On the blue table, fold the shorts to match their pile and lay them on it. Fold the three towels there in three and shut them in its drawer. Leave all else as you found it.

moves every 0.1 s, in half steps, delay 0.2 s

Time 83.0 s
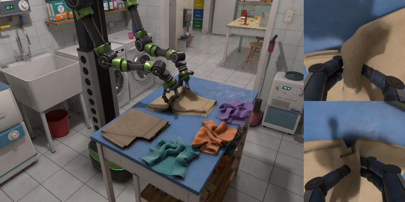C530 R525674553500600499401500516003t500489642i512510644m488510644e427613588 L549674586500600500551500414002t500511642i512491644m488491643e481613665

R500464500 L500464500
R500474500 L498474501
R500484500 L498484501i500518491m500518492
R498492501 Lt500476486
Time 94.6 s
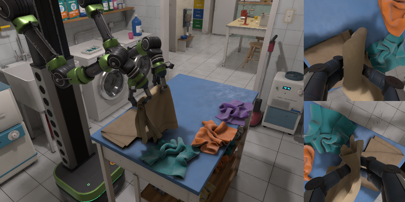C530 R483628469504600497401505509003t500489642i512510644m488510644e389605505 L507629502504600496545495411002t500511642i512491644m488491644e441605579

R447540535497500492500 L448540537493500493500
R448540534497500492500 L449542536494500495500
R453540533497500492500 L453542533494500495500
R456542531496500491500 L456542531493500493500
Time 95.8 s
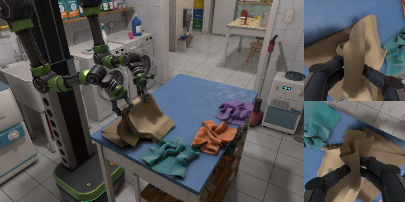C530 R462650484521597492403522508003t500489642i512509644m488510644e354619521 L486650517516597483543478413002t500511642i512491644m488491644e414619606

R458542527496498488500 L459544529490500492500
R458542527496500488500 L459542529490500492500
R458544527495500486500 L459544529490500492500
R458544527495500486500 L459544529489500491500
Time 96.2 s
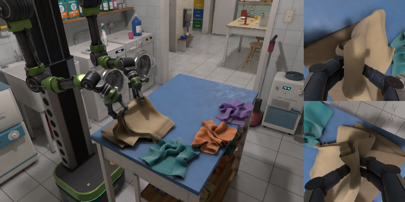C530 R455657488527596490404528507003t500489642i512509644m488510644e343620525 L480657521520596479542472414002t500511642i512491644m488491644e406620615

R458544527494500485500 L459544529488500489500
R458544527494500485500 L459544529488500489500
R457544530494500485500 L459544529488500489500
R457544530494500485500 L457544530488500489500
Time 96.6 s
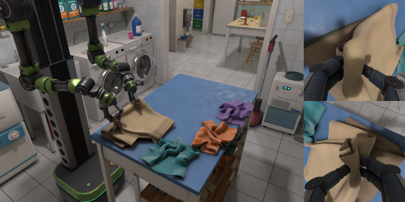C530 R449664492534593487406535506003t500489642i512509644m488510644e332619529 L473665526524593473541465416002t500511643i512491644m488491644e399619624

R459544529494500485500 L457544530488500489500
R460538526495500486500 L459540529489500491500
R463534524496500488500 L464534525489502491500
R469526519498500490500 L471526521493502493500
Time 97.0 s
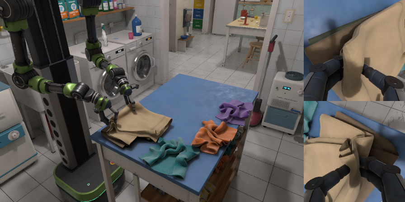C530 R442673497542589484410544505003t500489642i512509643m488510644e320617532 L466673531531589466538456419002t500511643i512491644m488491644e393617634

R476518514497500492500 L477518516494500495500
R485512510 L484510509
hold
R497502502499500498500
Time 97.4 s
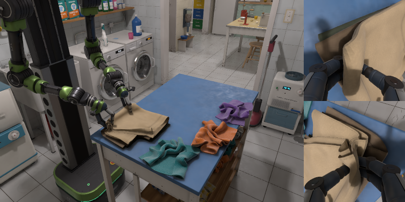C530 R437677500547587482413548504003t500489642i512509643m488510644e315615533 L462677534534586462536451421002t500511643i512491644m488491644e391616638

L498502501
hold
hold
hold
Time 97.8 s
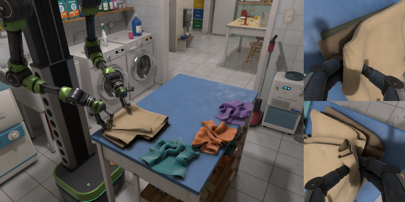C530 R437677500548586482413549504003t500489642i512509643m488510644e314615533 L461677534535586462536450421002t500511643i512491644m488491644e391615639

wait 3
Lm500518491
Lt500477487i500517492m500517492
Rt500523487i500484493m500483492 Lt500479489i500515493m500515493
Rt500519491i500487495m500486494 Lt500484493i500511496m500511496
Rt500517492i500489496m500488495 Lt500486494i500509496m500509496
Rt500512495i500493498m500492497 Lt500491496i500505498m500506498
Rt500501500i500503501m500502501 L498500501t500501500i500496501m500497500
R500500503t500492502i500509502m500509502 Lt500508502i500491502m500491502
Rt500491502i500510502m500509502 L498500501t500509502i500490502m500490501
Rt500491502i500509502m500508501 Lt500508503m500492502
Rt500493501i500506501m500506501 Lt500507501i500494501m500491501
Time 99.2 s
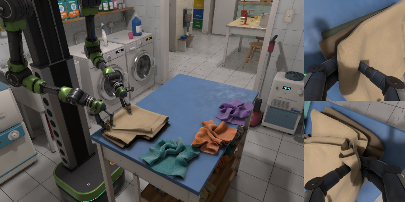C530 R436677500548586482413549504010t500486644i512513645m488513645e314615533 L461678534534586462536450421010t500514644i512487645m488487645e390615639

R498498501t500497500 L498500501t500503500m500491501
Rt500499500 Lm500491501
L498500504m500491502
R498498501t500497500i500503500m500503500 Lt500503500i500497500m500489502
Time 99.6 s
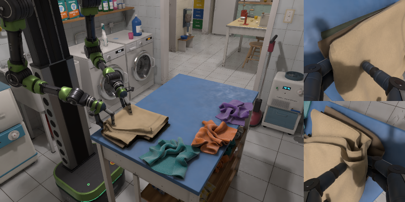C530 R436677501548586482413549504028t500477645i512522647m488522647e314615533 L461677534534586462536450421026t500523646i512479647m488481646e390615639

R498498501 Lm500488502
Rt500496500i500504500m500504500 L497500502t500504500i500496500m500486502
R497498502t500497500i500503500m500503500 Lt500503500i500496500m500486502
Rt500496500i500504500m500504500 L495500503t500504500i500496500m500484501
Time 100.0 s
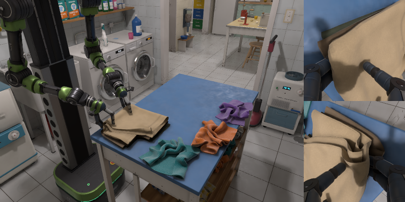C530 R436677501548586482413549504032t500475645i512524647m488524647e314615533 L461677534534586462536450421031t500525645i512476647m488478646e390615640

R495498503t500496500i500504500m500504500 L496502505t500504500i500496500m500483501
R495498503t500496500 L495502506t500504500i500496500m500483501
R495496503t500496500i500504500m500505500 L495502506t500504500i500496500m500481501
R495496503t500497500i500504500 L495502506t500504500i500496500m500481501
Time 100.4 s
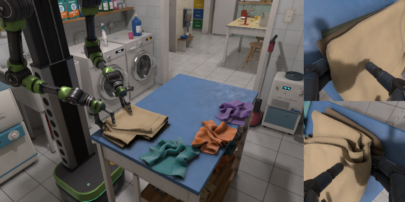C530 R436677501548586482413549504042t500470645i512529647m488529647e313615533 L460677535534586462536450421042t500530645i512471647m488472645e390615640

R495496503t500495500i500505500m500505500 L495502506t500505500i500495500m500480501
R492498506 L493502507m500481501
R476496512 L482500520t500502500
R460494516 L473498534
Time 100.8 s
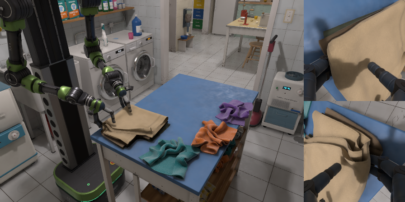C530 R435676501548586482413549504050t500466645i512533647m488533647e312615533 L460676535534586462536450421051t500535645i512467647m488465645e390615641

R447484518501498504500 L465486544503502500500m500503500
R444474515502496510500 L466474546508504504500m500513500
R451458507504496517500 L476460542514504510500m500514500
R462448498506494523500 L487448534519506513500
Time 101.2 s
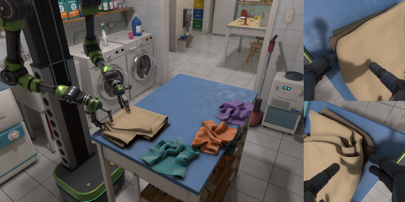C530 R430676503547586482413549504054t500463645i512535647m488535647e307613534 L456676540534586462536451421061t500536645i512465647m488450647e387613646

R476442483506494525500 L501442522522506514500
R486442473507494527500 L512442514523506515500
R496444463507494527500 L523444505523506515500
R502448457507496527500 L532446500522506517500
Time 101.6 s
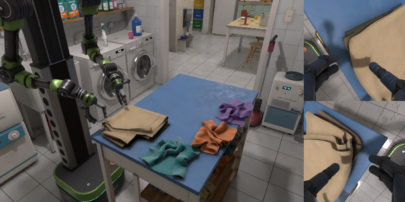C530 R422668504538591485408539502054t500463645i512535647m488535647e304611537 L453669546528591469536461416055t500536645i512465647m488464647e384611648

R508452453507496524500 L537450493520506515500
R513458452506496523500 L539456490518504515500
R514466458505496518500 L536466489515504511500
R513476466502498513500 L529476489510502508500
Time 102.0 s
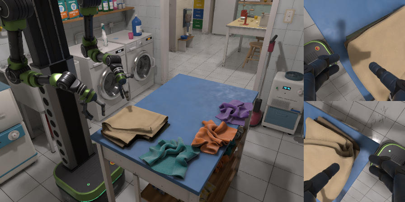C530 R422660497525596490403525501054t500463645i512535647m488535647e313614539 L457660547519596480536475410055t500536645i512465647m488464647e386614640

R508484480 L517484493
R503492490501500504500 L508492497504500502500
hold
hold
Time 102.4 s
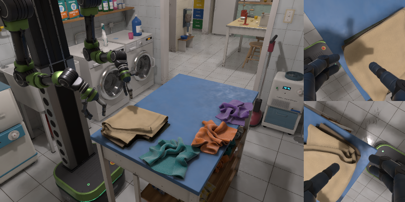C530 R424655491517598492401517500054t500463645i512535647m488535647e323617536 L463656545513598487536483408055t500536645i512465647m488464647e391617632

hold
hold
L498500501
hold
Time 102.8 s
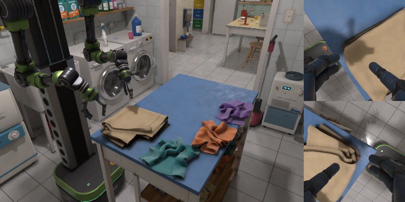C530 R424655491516598493401516500054t500463645i512535647m488535647e324617535 L463655545513598488536484408055t500536645i512465647m488464647e392618631

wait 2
B504500500
B514499501
B529497501
B541496501
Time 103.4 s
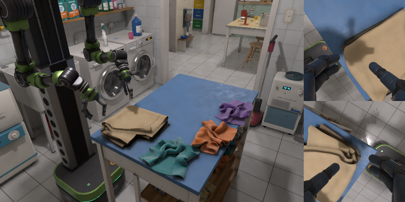C530 R425654490516598493401516500054t500463645i512535647m488535647e324617535 L463655545513598487536484408055t500536645i512465647m488464647e392618630

B548496501
B548496502
B542496502
B530497501
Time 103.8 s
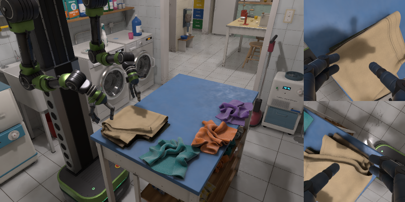C530 R439655479516598493401516499054t500463645i512535647m488535647e336617525 L477655533513598488537484408055t500536645i512465647m488464647e404618621

R490494510 B515499500
hold
hold
hold
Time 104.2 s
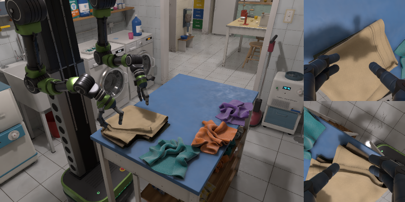C530 R448655472516599493401516499054t500463645i512535647m488535647e345617517 L486656526512599488537484408055t500536645i512465647m488464647e413617613

hold
hold
hold
hold
